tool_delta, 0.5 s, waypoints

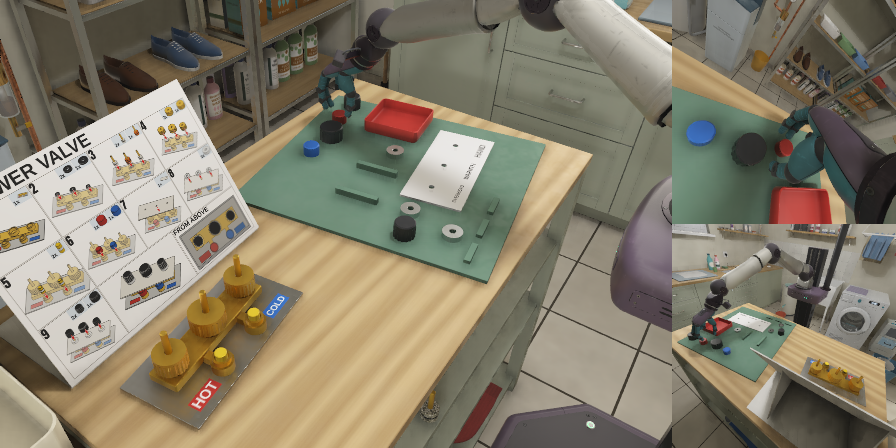R 3 651 1189, 0 100 -1, -72 0 69, 46, tips 15 16 124, 24 77 125, 6 77 125, -10 40 66, -22 39 60. Base. Camera 1577, 0 64 77, 100 0 0

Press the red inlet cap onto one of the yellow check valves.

R468524507500500514501t500500500i500500500m500500500r500500500l500500500 B500500500
